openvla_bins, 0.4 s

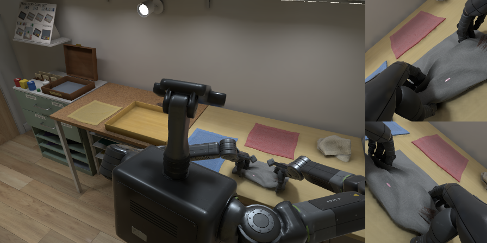R 418 271 1118, -13 82 56, 24 -52 82, 80, tips 15 -1 124, 21 94 125, 4 94 125, -13 95 122, -28 94 107. L 282 235 1182, 11 86 50, -60 46 -66, 33, tips 15 -23 124, 21 -72 125, 4 -70 125, -13 -66 122, -28 -68 109. Base. Camera 1602, -1 -84 -54

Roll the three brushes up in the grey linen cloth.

128 128 126 125 125 132 213 128 128 128 128 128 128 128 128 128 128 128 128 128 128 128 128 128 128 128 128 128 49 128 128 128 128 128 128 128 128 128 128 128 128 128 128 128 128 128 128
